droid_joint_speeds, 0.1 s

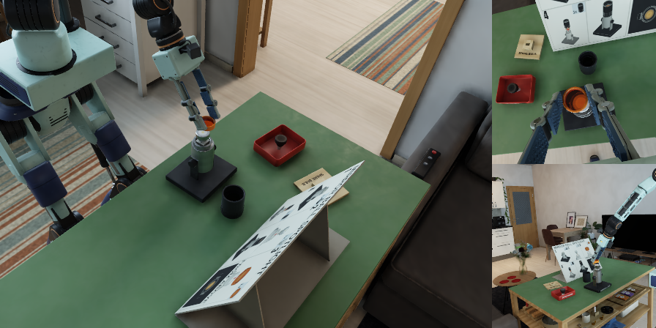R joints 42 19 67 134 -78 25 -96, 488 113 972, 52 4 -85, 8 -100 0, 41. Torso joints 340. Base. Camera 1016 -513 1670, -37 58 -72, 79 61 9

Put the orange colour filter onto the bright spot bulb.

[0.12, -0.03, -0.07, 0.10, -0.23, -0.25, -0.07, 0.77, 0.000, 0.000, 0.000, 0.00]
